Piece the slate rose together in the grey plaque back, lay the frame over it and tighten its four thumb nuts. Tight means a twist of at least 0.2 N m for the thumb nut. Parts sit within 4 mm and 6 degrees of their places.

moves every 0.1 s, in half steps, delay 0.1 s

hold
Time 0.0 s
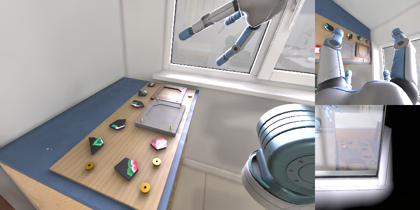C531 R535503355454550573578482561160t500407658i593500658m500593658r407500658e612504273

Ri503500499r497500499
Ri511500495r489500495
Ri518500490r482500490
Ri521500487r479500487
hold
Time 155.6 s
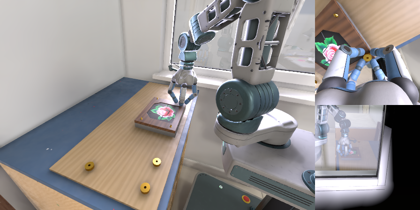C531 R533583400500600500600500507028t500476657i524500657m500524657r477500657e557479345

R501500502500380500500t500499500m500501500r498500500
R501500502500382500500m500501500
R499500498500382500500t500499500
R500500500500380500500
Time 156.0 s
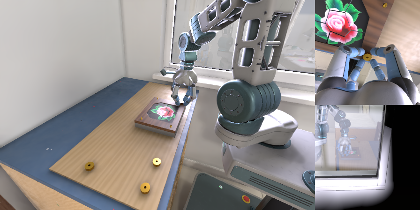C531 R533582401500600500568500574030t500475657i525500657m500524657r475500657e558478345

R500500500500380500500
R500500500500380500500
R500500500500382500500
R501500502500382500500
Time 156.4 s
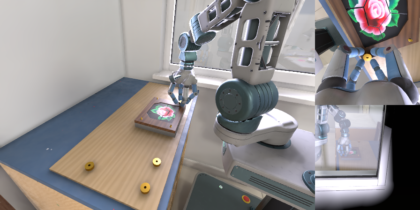C531 R533583401500600500476500597031t500475657i525500657m500525657r475500657e558478345

R500500500500380500500m500501500
R500500500500380500500
R500500500500382500500
R500500500500382500500
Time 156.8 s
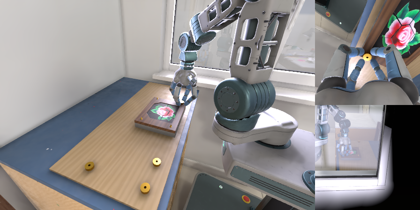C531 R533583401499600500410500544032t500475657i525500657m500526657r475500657e558478346

R500500500502380499500
R500500500502380499500e498504495
R500500500500380500500
R501500497500382500500
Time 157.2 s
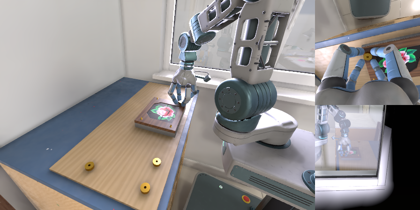C531 R533583400500600500409499459032t500475657i525500657m500526657r475500657e558478345

R501500502502382499500
R500500500502380499500
R499500498500380500500
R501500502500390500500
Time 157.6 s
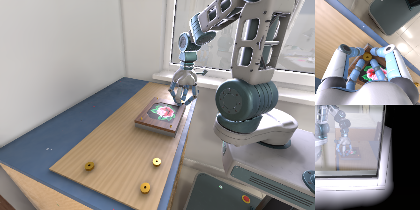C531 R533583400500600500473500404032t500475657i525500657m500526657r475500657e558478346

R501500502500430500500
hold
R500500500500496500500
hold
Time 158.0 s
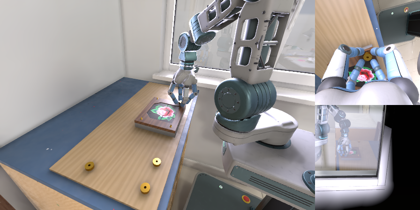C531 R533583401500600500504500400032t500475657i525500657m500526657r475500657e558478346

hold
R500500500500502500500t500504500i496500500m500496500r504500500
R500500500500504500500
R500500500500504500500t500504500i496500500m500496500r504500500
R500500500500512500500t500504500i496500500m500496500r504500500
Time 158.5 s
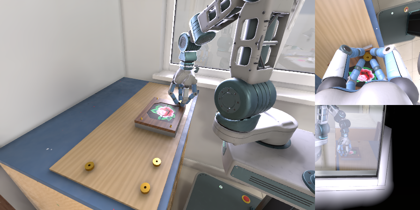C531 R533583401500600500503500400025t500478657i522500657m500523657r478500657e558478346

R500500500500550500500t500500499i498500499m500498499r502500499
R500500500500590500500t500503498i494500497m500494497r506500497
R500502500500612500500t500504498i491500496m500492496r508500496
R500500500500616500500t500505498i491500496m500492496r509500496
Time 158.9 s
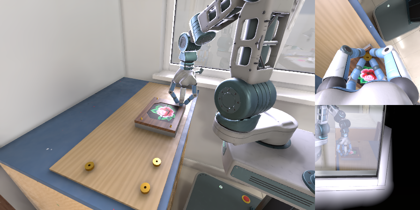C531 R533583401500600500459500409022t500479656i521500657m500521657r480500657e558478346

R500500500500616500500t500506498i490500495m500491496r509500496
R500500500500616500500i490500495r510500495
R500500500500616500500
R500500500498616501500
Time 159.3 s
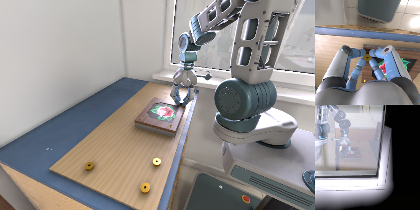C531 R533583401500600500408500461021t500480656i520500656m500520656r480500657e558478346

R500500500498616501500
R500500500500616500500
R500500500500616500500
R500500500500616500500
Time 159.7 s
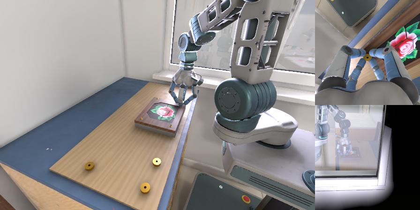C531 R533583401500600500410500543021t500480656i520500656m500520656r480500656e558478346

R500500500498616501500
R500500500498616501500
R500500500500616500500
R500500500500616500500
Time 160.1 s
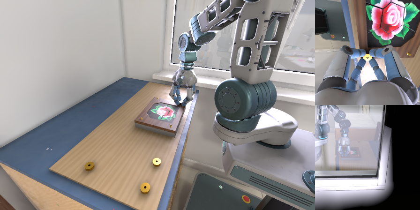C531 R533583401500600499473500596021t500480656i520500656m500520656r480500656e557478346

R500500500500616500500
R500500500500616500500
R500500500500616500500
R500500500500608500500
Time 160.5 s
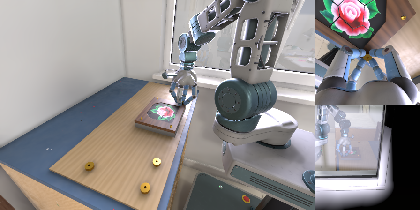C531 R533583401500600500563500578020t500480656i520500656m500520656r480500656e557478346

R500500500500568500500
R500500500500526500500t500503499i494500498m500495498r506500498
Rt500504498i493500497m500494497r507500497
Ri492500496m500492496r508500496
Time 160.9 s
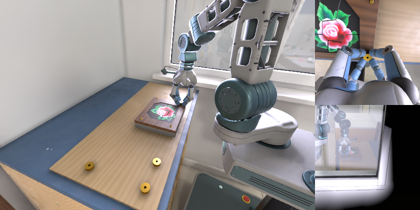C531 R533583401500600499589500546021t500480657i520500657m500520656r480500657e557478346

R500500500500504500500t500507496i488500494m500488494r512500494
R500500500500520500500t500512493i480500489m500481489r520500489
R500500500500534500500t500514493i478500488m500479488r522500488
R500500500500542500500m500478488
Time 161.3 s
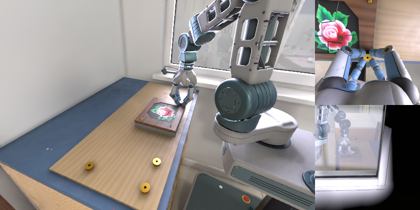C531 R533583401500600499591500542020t500481656i520500656m500520656r481500656e557478346

R500500500500544500500
R500500500500546500500
R501500502500546500500
R500500500500544500500
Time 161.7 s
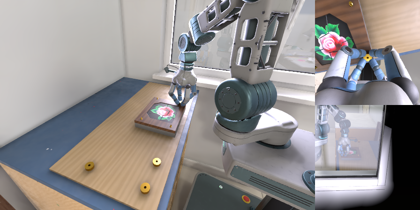C531 R533583401500600499600500507019t500481656i519500656m500519656r481500656e557478346

R500500500500544500500
R500500500500544500500
R500500500500544500500
R500500500500544500500
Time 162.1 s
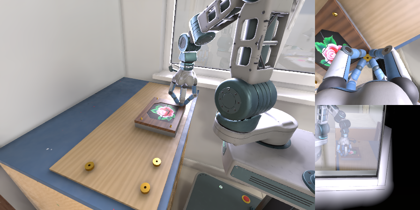C531 R533583401500600499597500476019t500481656i519500656m500519656r481500656e557478346

R500500500500544500500
R500500500500534500500
R500500500500524500500
R500500500500518500500
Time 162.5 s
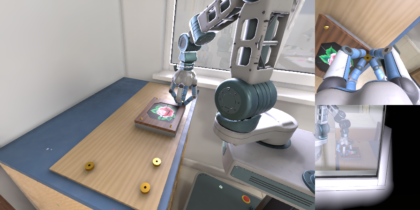C531 R533583401500600499588500452020t500481656i520500656m500520656r481500656e557478346

R500500500500516500500
R500500500500516500500
R500500500500514500500
R502500499500510500500
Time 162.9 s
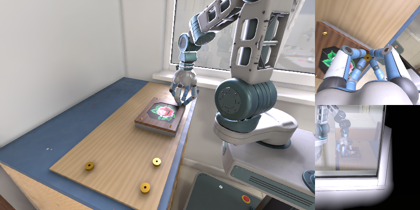C531 R533583401500600500582500442019t500481656i519500656m500520656r481500656e557478346

hold
R500500500
hold
Rt500509495i483500491m500484491r517500491
R500500500500498500500t500503498i494500497m500494497r506500497
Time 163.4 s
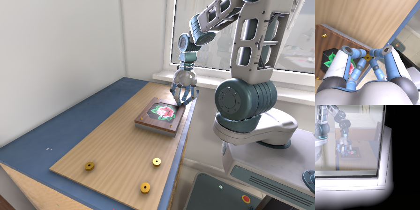C531 R533583401500600500580500440019t500481656i519500656m500519656r481500656e557478346

R500498500500490500500t500499500i501500500m500501500r499500500
R500498500500464500500t500498500i503500500m500503500r497500500
R500498500500434500500m500502500
R500498500500418500500t500499500
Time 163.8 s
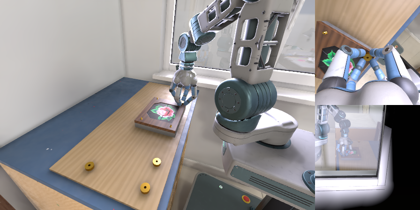C531 R533583401500600500586500450024t500479656i522500657m500522656r479500656e558478346

R501498502500416500500
R501498502500416500500t500498500i501500500m500501500r498500500
R500500500500422500500t500498501i502500501m500502501r498500501e499506492
R500500500500450500500t500498501
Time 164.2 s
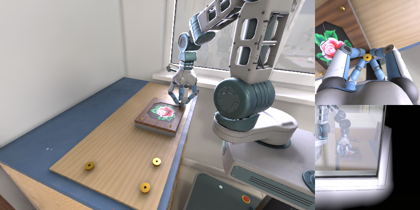C531 R533583401500600500600500508026t500478656i523500656m500523656r477500656e558478346

Rr499500501
Rr499500500
R500502500500500500500t500499500i501500500m500501500r499500500
R499500498
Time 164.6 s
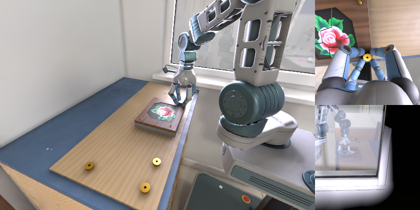C531 R533583401500600499595500530029t500476657i524500657m500524657r476500657e557479345

R500500500t500503500i496500500m500496500r504500500
R501500502500502500500
R500500500500504500500i496500500m500496500r504500500
R500500500500504500500t500503500i496500500m500496500r504500500
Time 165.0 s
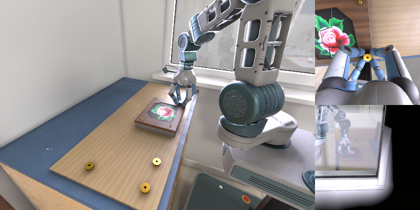C531 R533583401500600500596500530024t500478657i522500657m500522657r478500657e557479345

R500502500500504500500t500502499i495500498m500495498r505500498
R500502500500504500500t500508496i486500493m500486493r514500493
R500502500500508500500t500513493i478500487m500477487r522500487
R500500500500520500500t500513493i477500487m500477487r523500487
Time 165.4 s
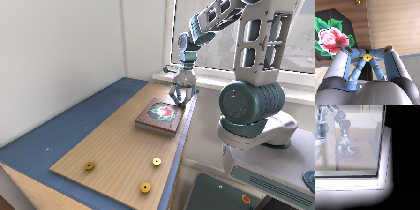C531 R533583401500600500596500526020t500481656i519500657m500520657r480500657e557479345

R500500500500534500500
R500500500500542500500
R500500500500546500500
R500500500500546500500m500477487
